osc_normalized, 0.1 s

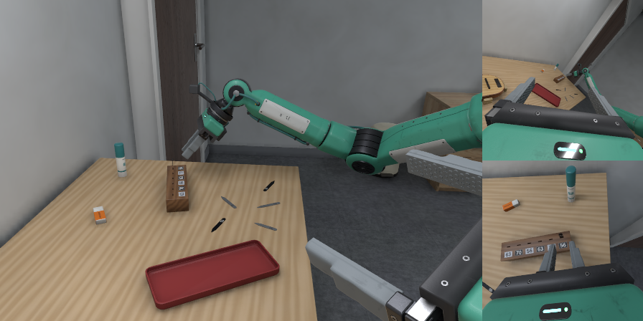R 714 -632 84, 65 4 -76, 6 -100 0, 27. L 533 90 321, 48 -88 -7, -80 -47 38, 110. Camera 663 337 471, -9 -91 -40, -100 9 1

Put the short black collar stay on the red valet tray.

[0.044, 0.004, -0.030, 0.000, 0.000, 0.000, 0.56, 0.000, 0.000, 0.000, 0.000, 0.000, 0.000, -1.00]
